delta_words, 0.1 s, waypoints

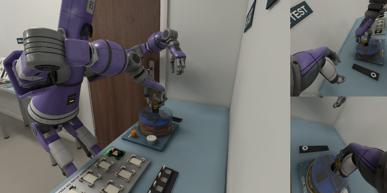R 41 258 658, 1 100 0, 99 -1 16, 21, tips 14 30 124, 25 65 125, 6 67 125, -10 43 56. L 170 140 859, 0 100 0, -37 0 93, 48, tips 15 -15 124, 24 -78 125, 6 -78 125, -10 -40 66. Base. Camera 1193, -1 31 95, 100 2 0

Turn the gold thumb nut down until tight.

R right 1 near 2 cw 7 close 15t506525491i497485495m500489495r500500500 L near 1 tipaway 0 open 1t499500500i500500500m500500500r500500499 B500500500
